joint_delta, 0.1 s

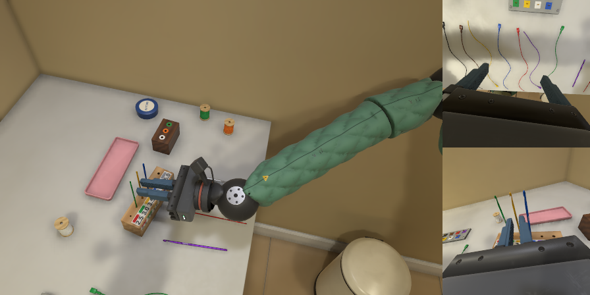R joints -51 108 37 126 -8 -38 108, 789 -388 103, 97 18 -17, 18 -98 0, 13. L joints 103 26 -85 106 104 -97 81, 680 -41 184, 0 0 -100, 0 -100 0, 110. Torso joints 461. Camera 539 -90 753, 17 -58 -80, -93 -37 7

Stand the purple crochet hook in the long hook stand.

R556502458509585520441500 L500500500501500500500500
